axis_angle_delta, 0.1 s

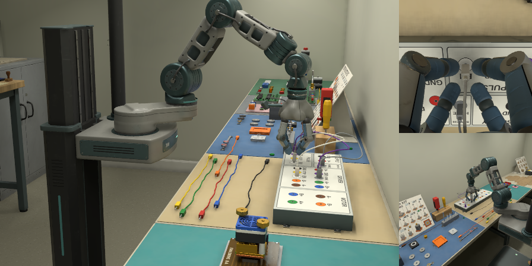R 581 15 90, 1 0 -100, 70 71 0, 28, tips 0 -24 157, 24 0 158, 0 23 158, -23 0 158. Base. Camera 617 -1551 525, -21 95 -24, 98 22 1

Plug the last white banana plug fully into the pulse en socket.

position: 0.0 0.0 0.0; gripper: 1.9; thumb: 0.0 0.4 0.0; index: -0.4 0.0 0.0; middle: 0.0 -0.4 0.0; ring: 0.5 0.0 0.0
base: 0.0 0.0 0.0
